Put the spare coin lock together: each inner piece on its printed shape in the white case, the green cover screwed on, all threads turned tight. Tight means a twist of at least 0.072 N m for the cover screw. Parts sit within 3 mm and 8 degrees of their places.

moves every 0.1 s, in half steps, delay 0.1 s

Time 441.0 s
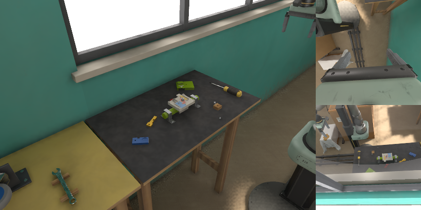C536 R667592517500600500436500577110e669539427

hold
R488500496500508500500
R470500489500520500500
R441500478500540500500
R414500467500558500500
R399500463500568500500
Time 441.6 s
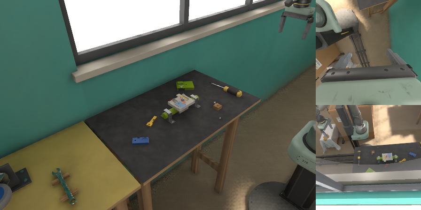C536 R657592514500600500455500589110e668539425

R394500462500572500500
R394500462500574500500
R394500462500574500500
R395500460500574500500
R394500462500574500500
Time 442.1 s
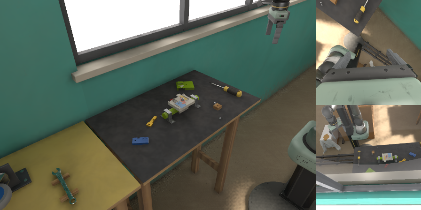C536 R628592503501600501522499598110e666538421

R394500462500574500500
R394500462501574502500
R395500460501574502500
R394500462499574503500
R397500464498570501500
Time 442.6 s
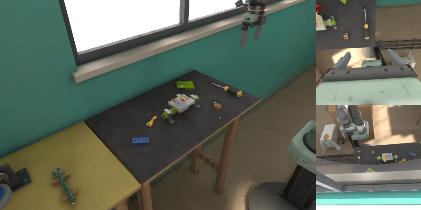C536 R599592493501600501579499561110e660539424

R407500467500566500500e465510531
R428502472501552502500
R454500483501534502500
R476500490498518501500
R491500497
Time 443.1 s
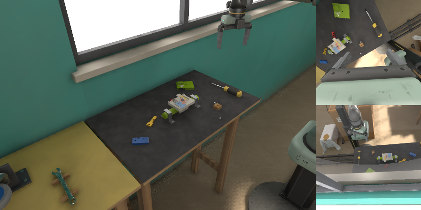C536 R579592485501600500598499518110e651542431

hold
hold
hold
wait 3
R500490500e500492500
R500476500e500476500
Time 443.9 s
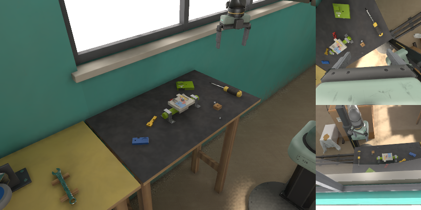C536 R579591485500600500599500517110e651542431

R500462500e500462500
R500450500e500458500
R500448500e498458501
R498452501e500458500
R500458500e500458500
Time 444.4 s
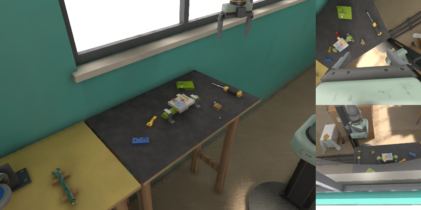C536 R579579485500600500599500517110e651533431

R500460500e500458500
R500460500e500458500
R500462500e500458500
R500468500e502458499
R500480500e502468499
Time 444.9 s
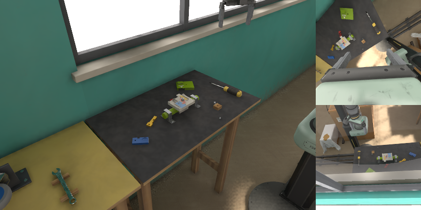C536 R579568485500600500599500517110e650521431

hold
hold
hold
hold
hold
R497518499496500498460
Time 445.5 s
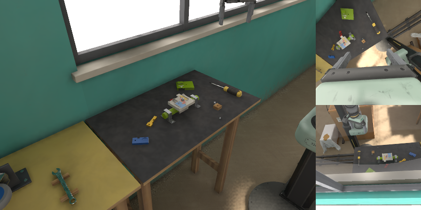C536 R579567485500600500599500517110e651517431

R492542498489498498460
R485572496481494496460
R481592494475490495460
R479604495472490495500
R479608495471490493500
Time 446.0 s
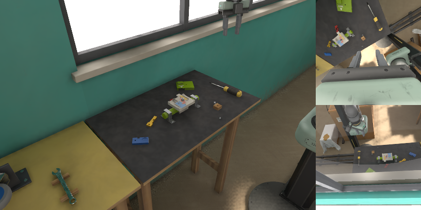C536 R576581484504599487598499521031e646520437

R481606494473490492500e459540564
R480606492473490492500
R481604494471492493500
R479604495473492492500
R481604496473490492500
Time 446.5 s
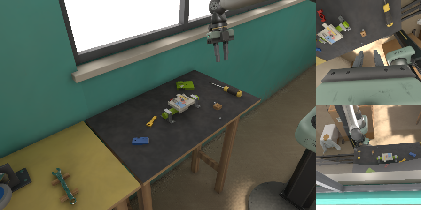C536 R571611482513591461595500530030e634531454

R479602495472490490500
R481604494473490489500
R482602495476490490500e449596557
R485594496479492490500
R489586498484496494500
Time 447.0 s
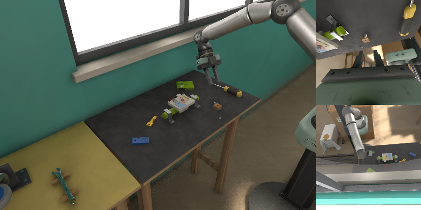C536 R565639481526577441592499540030e618555471

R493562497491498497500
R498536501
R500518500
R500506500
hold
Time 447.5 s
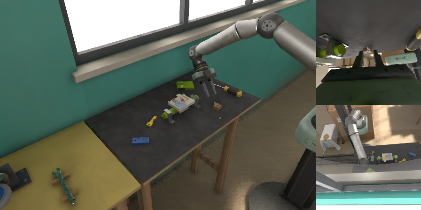C536 R564654481530571436591500542030e612568476

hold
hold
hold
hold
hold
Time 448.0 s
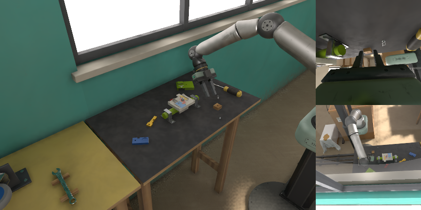C536 R564654481530571436591500542030e613568476

R502490503500502500500
R507484510500506500500
R520486532500518500500
R532494553500530500500
R535502554500532500500
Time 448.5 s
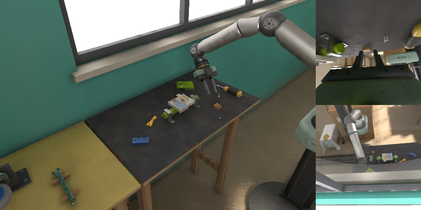C536 R566652484525571434593499536030e615566477

R527506542500526500500
R515510526500514500500
R506512513498506501500
R501510502
R500504500
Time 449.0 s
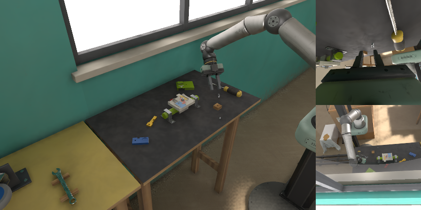C536 R572653494512571430599500517030e622566482

hold
hold
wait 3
R510504510
R518510519
R520520508
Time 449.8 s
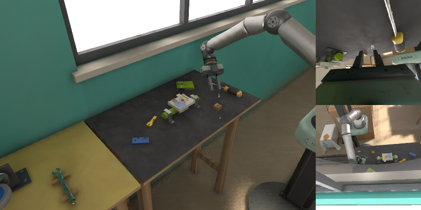C536 R572654494512571430599500517030e622566482

R515526490e509500506
R508524483e507498503
R504518485e502498499
R500510490e501498497
Re500500500
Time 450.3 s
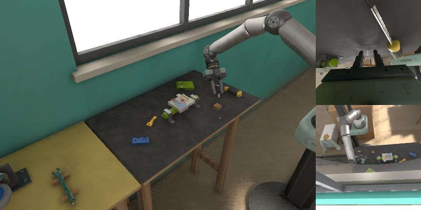C536 R576660493512570430599500517030e624567484

R500500500
R500500500502500499470
hold
hold
hold
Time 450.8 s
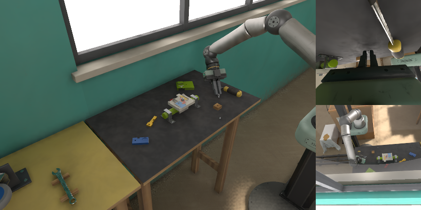C536 R576660493512571431599500517008e624567484

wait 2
R499484498501498502500
R494468495507496503500
R474452486526492506500
R453442477547484509500
R440438469558480514500
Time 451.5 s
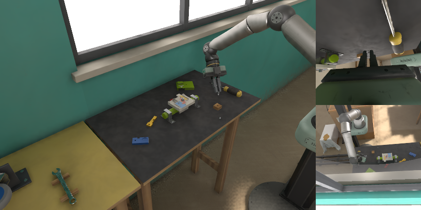C536 R573654492512577437598500520008e624559479

R434444468560480517500
R430456468560480520500
R423468463559480523500e498440409
R417482460559480525500
R412490456557480526500
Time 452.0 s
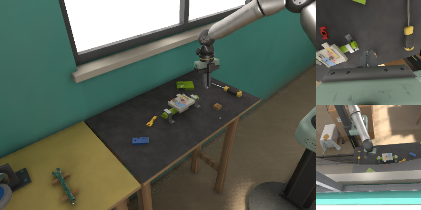C536 R555641482504599490592500538008e622537452

R408494454556480529500
R408496454556480532500
R411494455551480533500e465500400
R415494454549480532500e463510404
R427498461541484528500e461518401
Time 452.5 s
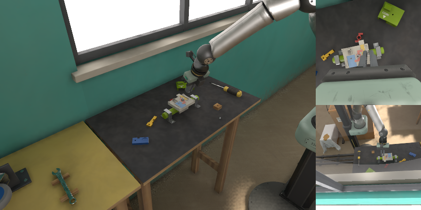C536 R530638470475589538583500555008e614532426

R441500468531488525500e461526398
R462506480520492515500e470526421
R484510491510496508500e481520455
R496510501e489510481
hold
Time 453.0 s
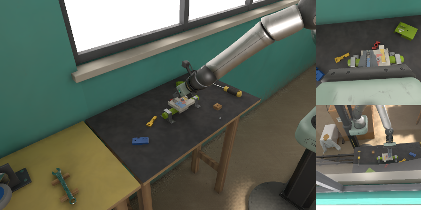C536 R517639462455571555577500564008e606537405

hold
hold
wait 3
R500508500
R501516502
R501520502
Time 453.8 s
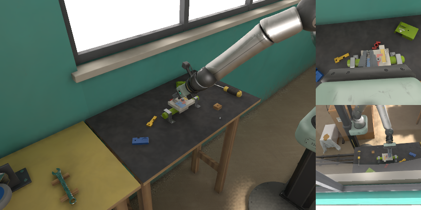C536 R517640462455570555577500564008e605538404

R501518502
R500516500
R500514500
R498508501
hold
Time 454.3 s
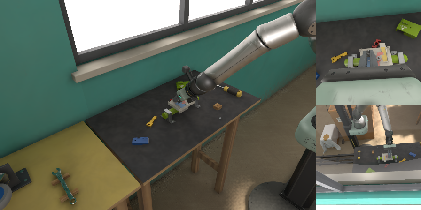C536 R517645463455570555577500564008e603541401

hold
R500504500499500498510
R500504500499500498509
R498502501
hold
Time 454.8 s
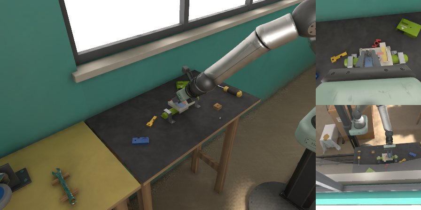C536 R517645463455571555577499564018e602541402

hold
hold
R499490498500498500500
R499476498
R488466482496490498540
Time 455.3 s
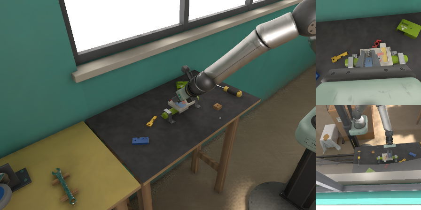C536 R517644462455571555577499564017e603541402

R467464455490474492500
R449472433488462486500
R439486418487458485500
R435498409488456482500
R435504409489454481500
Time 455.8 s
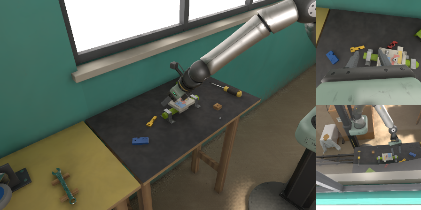C536 R505637446450580534555499583057e607536417

R436504410489454481500e468546566
R438504409491456480500e458558555
R441506414494456480500
R443514418495456482500
R454530432496462483500
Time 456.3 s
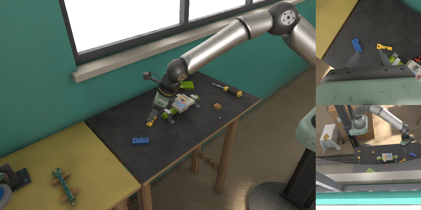C536 R488638422458590508517499599057e597550432

R469550451498470487500
R484554472500480493500
R492542488501490497500
R498524497
R499510498500500500500
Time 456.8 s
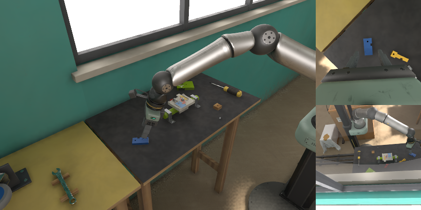C536 R482650413466594499496500600057e587566431

hold
hold
hold
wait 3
R496512501
R493526500
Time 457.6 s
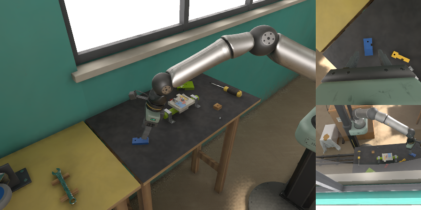C536 R482650413466594499497500600057e586567431

R488540501
R487544499
R487536499
R492522498
R496510501
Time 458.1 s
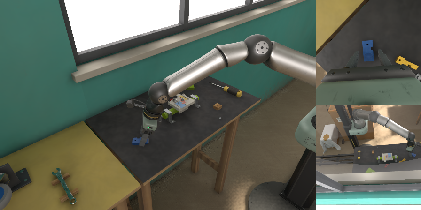C536 R479660413466594499497500600057e583574430

hold
hold
R500500500500500500460
R500500500500500500460
R500500500500500500460
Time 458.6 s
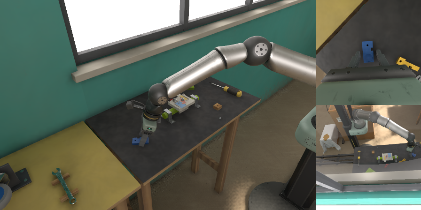C536 R479661413466594499497500600034e582575430

R500500500500500500490
R500500500500500500490
R500500500500500500490
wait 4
R503482501500502500500
R507462507500506500500e512476506
R526440524500518500500e526448514
R544430540500532500500
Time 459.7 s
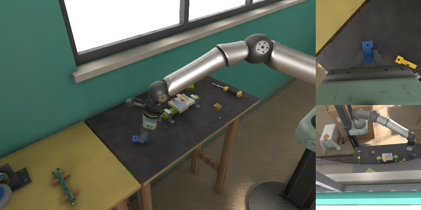C536 R479657413466594500499500600031e583572430

R558430550500538500500
R563442556501540497500
R567462563501542497500
R575478567500542500500
R580490571500542500500e551442507
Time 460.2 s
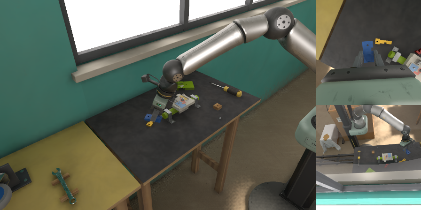C536 R495641427468594512533500594031e596551432

R583496572500544500500e548452506
R583500572499544498500
R582502570501542497500
R570502559502534499500
R551504543500526500500
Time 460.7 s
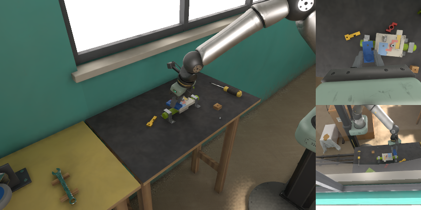C536 R517640447475594523568500573031e609538433

R530510526500516500500
R511516512
R501510502
hold
hold
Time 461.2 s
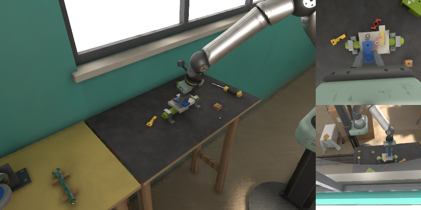C536 R525642453478594526577500564031e612535432

R500500500
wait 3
R500506500500502500500
R500512500
R498510501
R498504504
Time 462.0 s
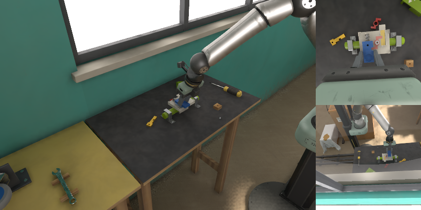C536 R525644453478594527577500564031e611536432

R498502504
R498506501
hold
hold
hold
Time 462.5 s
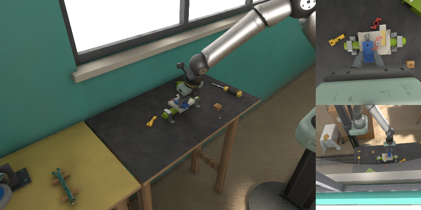C536 R524645454478594526577500564031e610537432

R500504500
R500508500500500500510
hold
R500502500
hold
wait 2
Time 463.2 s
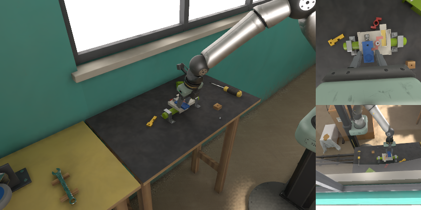C536 R524646454478594527577500564041e610537432

R500498500
R500486500500498500500
R494472499500492500509
R475472495504466502500
R456482492505440504500e510506539
R445492487505422507500e506516561
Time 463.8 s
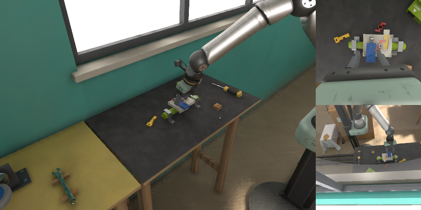C536 R521641453473593524565499576050e612536433

R441496485504414509500e503528575
R438498480502410511500
R439500481500410510500
R442498482498410511500
R443498481496410512500
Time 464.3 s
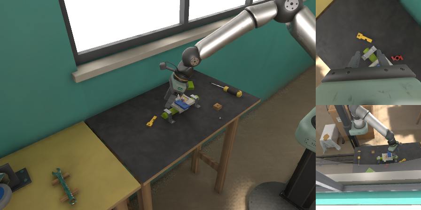C536 R504640448457590495488500599050e612546455

R445498480495410511500
R448500480494410509500
R454504483493418507500
R461510486493428507500
R475530488495450506500
